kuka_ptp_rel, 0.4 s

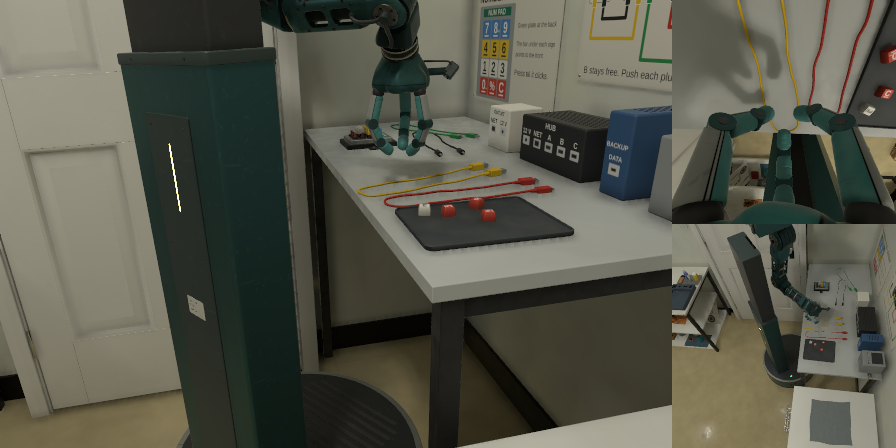R joints 77 -21 112 40 -100 80, 184 -134 80, 1 1 -100, -89 -45 -2, 27, tips 0 -22 153, 19 11 153, -19 11 153. Torso joints 837. Base. Camera -521 -652 269, 67 65 -36, 68 -73 -4

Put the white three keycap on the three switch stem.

PTP_REL {A1 19.54, A2 7.67, A3 -7.41, A4 0.34, A5 3.96, A6 4.83}
GRIP(27.2)
